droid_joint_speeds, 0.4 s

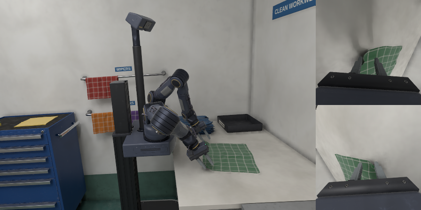R joints 79 61 46 146 -159 56 12, 330 -278 842, 54 -1 -84, -82 19 -54, 36. L joints -62 79 -47 134 -23 -44 -29, 392 70 842, 52 -16 -84, 84 -10 54, 36. Torso joints 578. Base. Camera 119 -1312 1420, -3 97 -22, 100 2 -7

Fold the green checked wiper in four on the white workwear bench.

[-0.28, -0.93, 0.34, 0.04, 1.44, -0.55, -0.16, 0.65, 0.11, -1.01, 0.20, -0.02, -0.88, 1.22, 0.36, 0.65, -0.001, 0.000, 0.000, 0.000]
